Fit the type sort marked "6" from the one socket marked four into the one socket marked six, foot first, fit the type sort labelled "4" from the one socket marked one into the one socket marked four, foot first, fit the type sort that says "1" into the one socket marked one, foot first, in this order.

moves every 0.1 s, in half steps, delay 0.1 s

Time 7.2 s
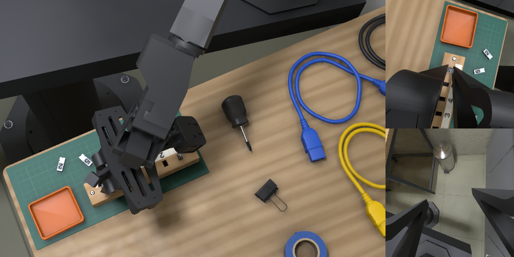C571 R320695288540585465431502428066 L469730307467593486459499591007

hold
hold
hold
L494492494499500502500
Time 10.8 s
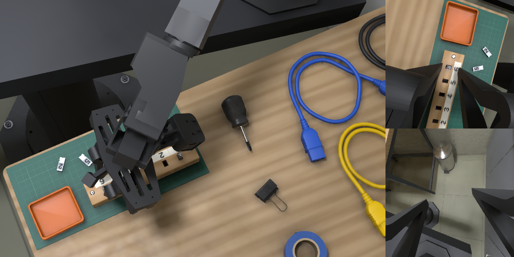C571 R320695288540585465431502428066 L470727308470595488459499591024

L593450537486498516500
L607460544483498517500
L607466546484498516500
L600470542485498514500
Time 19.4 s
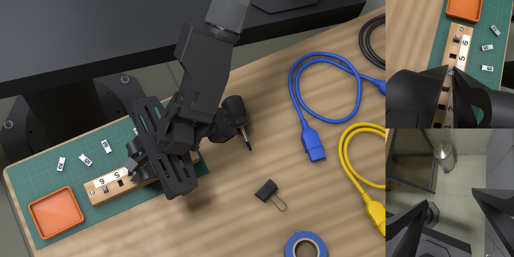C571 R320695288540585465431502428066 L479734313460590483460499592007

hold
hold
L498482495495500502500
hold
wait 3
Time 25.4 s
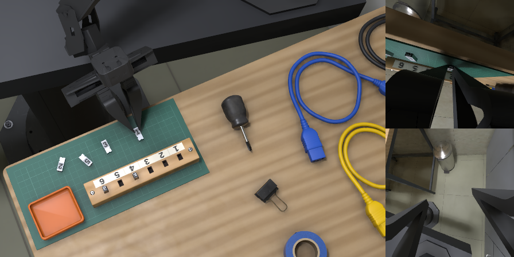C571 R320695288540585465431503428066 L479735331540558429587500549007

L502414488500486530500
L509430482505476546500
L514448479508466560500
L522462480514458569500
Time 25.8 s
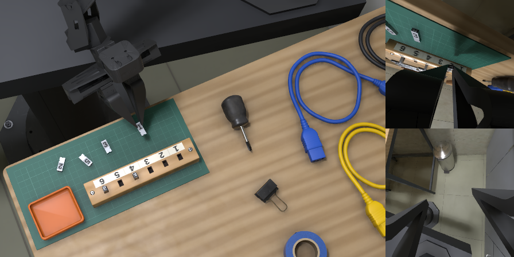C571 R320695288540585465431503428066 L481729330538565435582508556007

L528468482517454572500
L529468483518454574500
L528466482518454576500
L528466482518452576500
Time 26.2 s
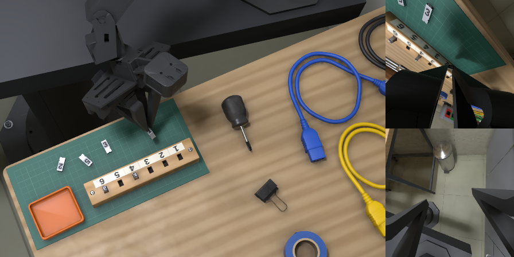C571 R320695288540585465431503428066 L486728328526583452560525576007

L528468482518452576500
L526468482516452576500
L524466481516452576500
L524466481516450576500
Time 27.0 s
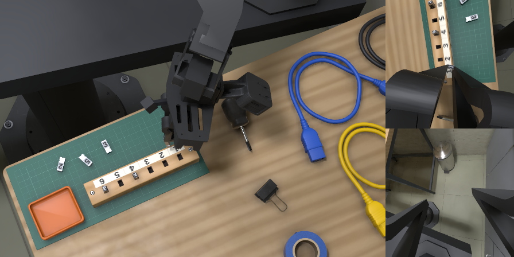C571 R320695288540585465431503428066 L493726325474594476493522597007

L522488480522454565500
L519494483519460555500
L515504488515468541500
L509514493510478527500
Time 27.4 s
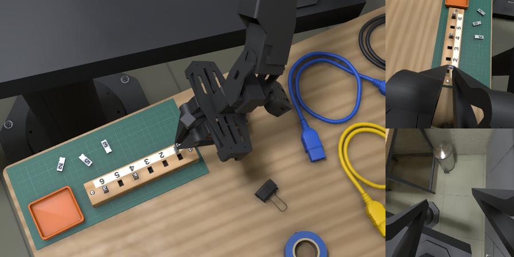C571 R320695288540585465431503428066 L496724322450584477466505594007

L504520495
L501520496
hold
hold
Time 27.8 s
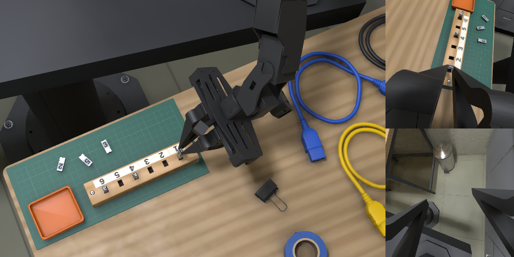C571 R320695288540585465431503428066 L497727321445580477460499592007

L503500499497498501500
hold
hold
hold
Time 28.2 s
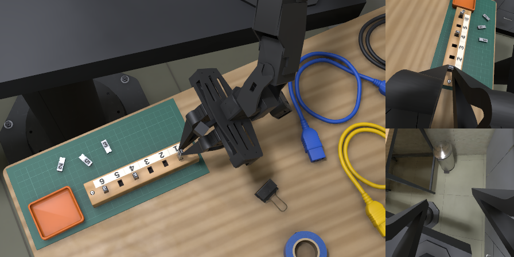C571 R320695288540585465431503428066 L497728321445580476460499592007

hold
L498490495499498504500
L494486492
L493486491496496505500
L494486492497498503500
L494486492497498503500
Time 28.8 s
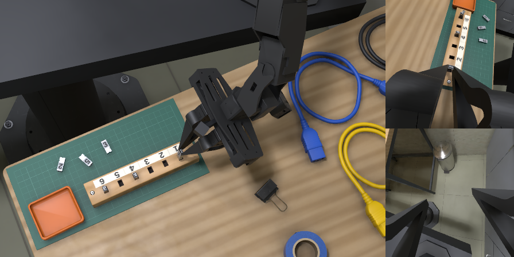C571 R320695288540585465431503428066 L497728321444579476459499591007

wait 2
L498494495499500502500
L497502497502500501500
L497508497
L498512499504500499500
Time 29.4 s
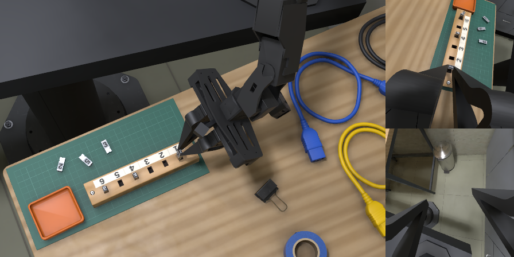C571 R320695288540585465431503428066 L497728321444579476459498591007

L498510499
L499506497
L497502497500500500500
hold
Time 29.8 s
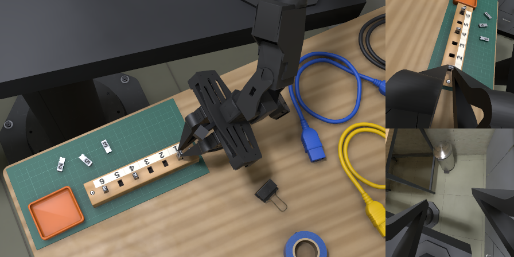C571 R320695288540585465431503428066 L497730322444580478458496591007

hold
L497500497
L498498495498502499500
hold
L497500497
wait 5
L497502497
hold
hold
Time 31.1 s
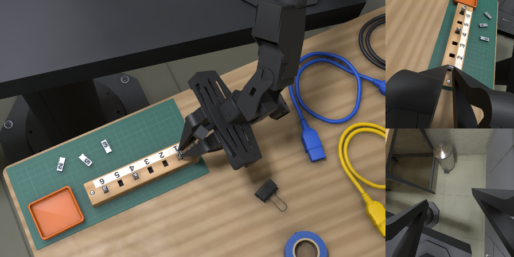C571 R320695288540585465431503428066 L497730322444580478459496591007

L496478492494500500500
L495456490489500502500
L495452490487500502500
hold
L495458490
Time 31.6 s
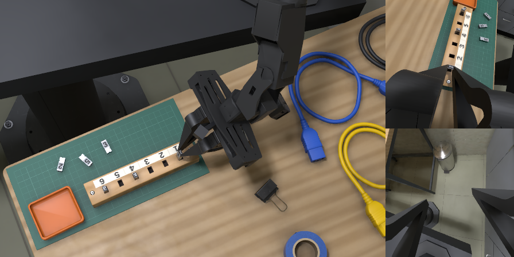C571 R320695288540585465431503428066 L497729322444580477459497591007

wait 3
L495470490
L495470490492500504500
hold
hold
L495472490
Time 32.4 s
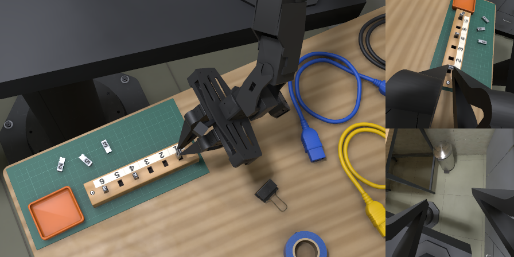C571 R320695288540585465431503428066 L496728321444579476459498591007

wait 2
L494480492498500495500
L496488494505502487500
L496490492510502478500
L498490493510504472500
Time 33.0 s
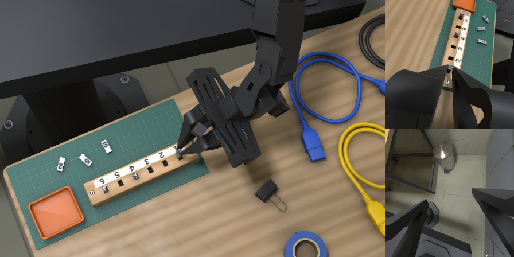C571 R320695288540585465431503428066 L496728322446581477458497591007

L500492494510504472500
L501494492506504477500
L501492492
hold
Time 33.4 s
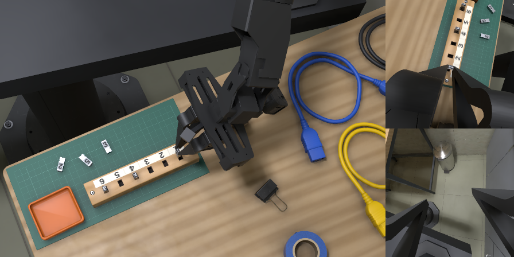C571 R320695288540585465431503428066 L497728322458589484458497591007

L498490493499502497500
L496490492
hold
hold
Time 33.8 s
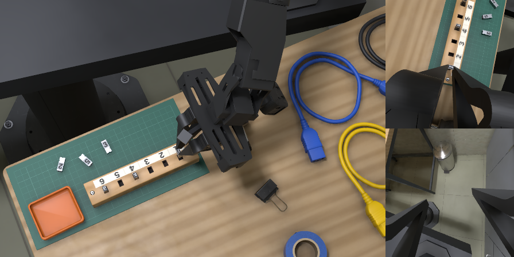C571 R320695288540585465431503428066 L497728322461591485459497591007

L497488490496500501500
L500488487494498500500
hold
hold
hold
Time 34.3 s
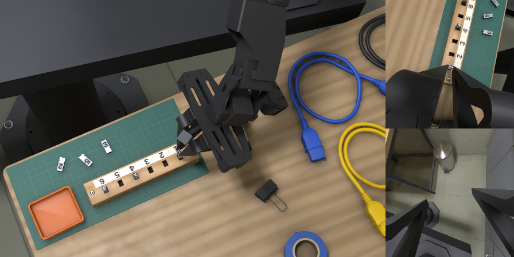C571 R320695288540585465431503428066 L497728321461591485459498591007

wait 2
L498494493497500501500
L498502495500500500500
L499506497
L499508497502500501500
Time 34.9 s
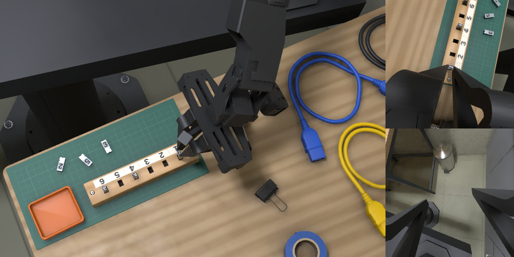C571 R320695288540585465431503428066 L498729321461591485459498591007

L499506497
L497506497500500500500
hold
hold
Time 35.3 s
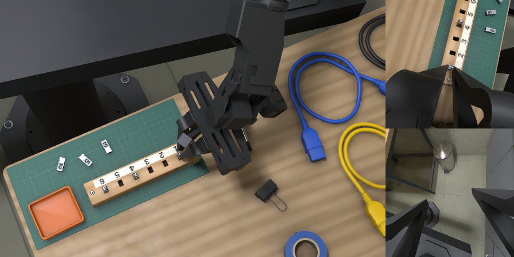C571 R320695288540585465431503428066 L497731321462591486459496591007

hold
hold
L499502496497498501500
L499506496495498502500
L501510498
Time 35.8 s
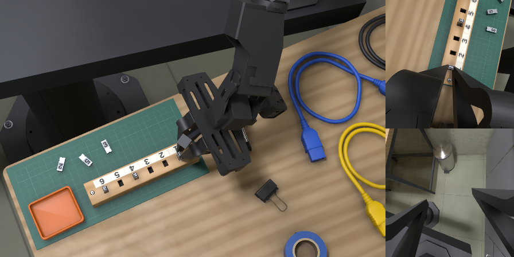C571 R320695288540585465431503428066 L497731321462591486459496591007

L501512498495498502500
hold
hold
hold
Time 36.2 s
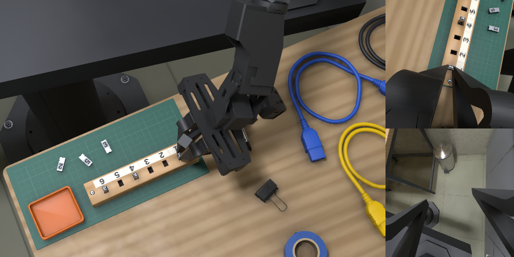C571 R320695288540585465431503428066 L497733321461591484459498591007

hold
L498486495496500501500
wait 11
L498486495496500501517
hold
hold
hold
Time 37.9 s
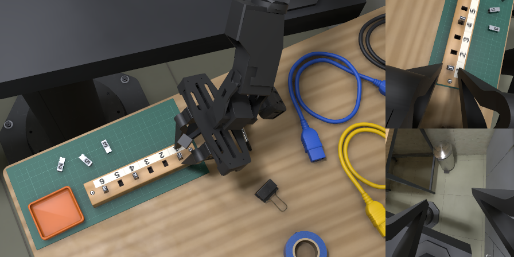C571 R320695288540585465431503428066 L497733321461591484459498591024

L498482493
L497456490495498502500
L498424489490498503504
L506396489
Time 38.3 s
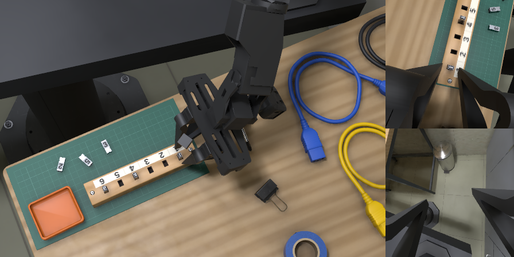C571 R320695288540585465431503428066 L497733322461591485459498591024

L519380494486498504508
L537380504
L551384512489500500503
L550396514
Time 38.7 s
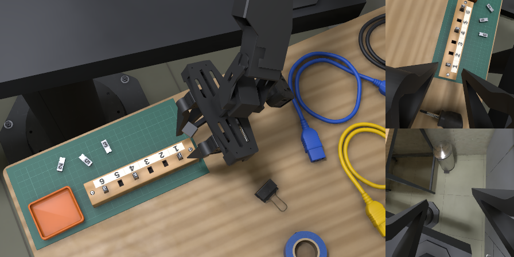C571 R320695288540585465431503428066 L500722322461591484458498591036

L544410513491500501500
L529432508
hold
hold
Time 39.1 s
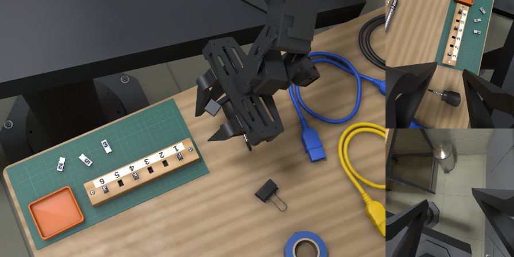C571 R320695288540585465431503428066 L507712326461591484458499591039

hold
hold
hold
hold
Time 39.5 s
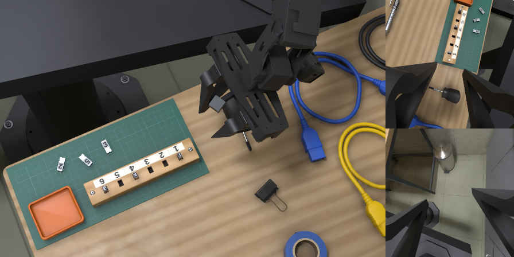C571 R320695288540585465431503428066 L507711326461591484458498591039

hold
hold
hold
hold
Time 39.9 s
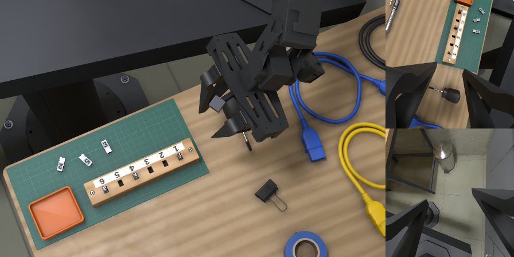C571 R320695288540585465431503428066 L507711326461591484458498591039

hold
hold
hold
hold
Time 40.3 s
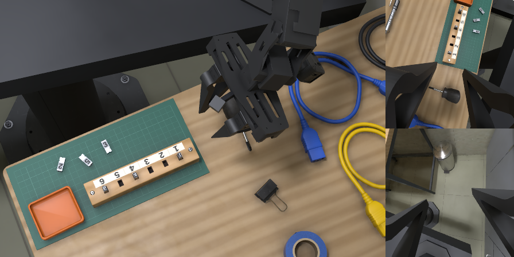C571 R320695288540585465431503428066 L507711326461591484458498591039

done
